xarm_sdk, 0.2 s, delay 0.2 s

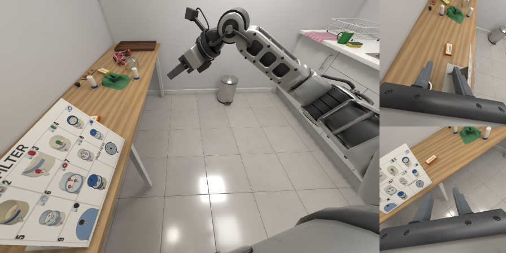R 557 -107 365, 49 58 -65, 77 -64 0, 43. L 515 458 363, 74 -13 -65, -17 -98 0, 43. Base. Camera 117 -22 577, 66 -20 -73, -29 -96 0
right.set_servo_cartesian([557.4, -106.7, 365.4, -180.0, -49.4, 50.0])
right.set_gripper_position(329)
left.set_servo_cartesian([515.3, 458.2, 362.9, 179.8, -49.1, -9.8])
left.set_gripper_position(329)
base.move(0.0, 0.0, 0.0)

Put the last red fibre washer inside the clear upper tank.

right.set_servo_cartesian([557.4, -107.6, 365.2, -179.9, -49.4, 50.0])
left.set_servo_cartesian([515.1, 457.8, 363.4, 179.9, -49.2, -9.9])
base.move(114.0, -11.9, -11.9)
